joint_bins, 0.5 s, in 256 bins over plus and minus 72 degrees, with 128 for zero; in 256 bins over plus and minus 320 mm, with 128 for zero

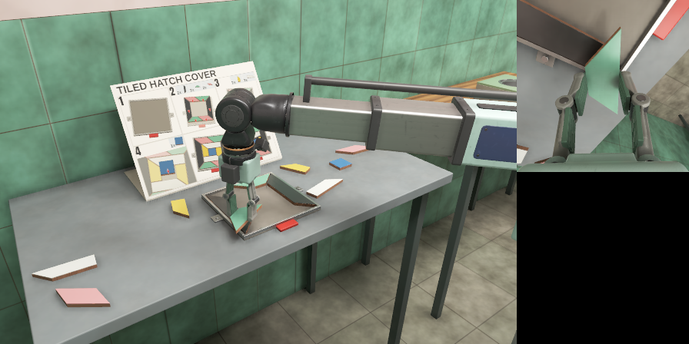R joints 44 93 125 125 0 -93 107, 561 -491 896, 0 0 -100, -48 88 0, 37. Torso joints 595. Base. Camera 930 160 1384, -47 -75 -47, -84 55 -3

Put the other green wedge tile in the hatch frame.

132 126 123 123 128 130 161 86 128 128 128 128
